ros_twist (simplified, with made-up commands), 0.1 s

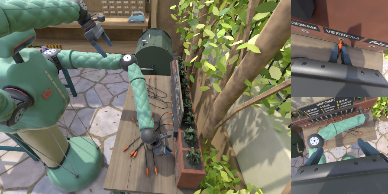R 555 32 1381, 50 0 -87, 1 -100 0, 110. L 915 -225 854, 62 0 -78, 1 -100 0, 13. Base. Camera 817 -717 1761, -7 73 -68, 100 8 -1

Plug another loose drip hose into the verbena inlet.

right_twist: {linear: {x: 0.000, y: 0.000, z: 0.000}, angular: {x: 0.00, y: 0.00, z: 0.00}}
right_gripper: {position: 0.110}
left_twist: {linear: {x: 0.039, y: 0.001, z: 0.001}, angular: {x: 0.00, y: 0.00, z: 0.00}}
left_gripper: {position: 0.000}
cmd_vel: {linear: {x: 0.000, y: 0.000}, angular: {z: 0.00}}
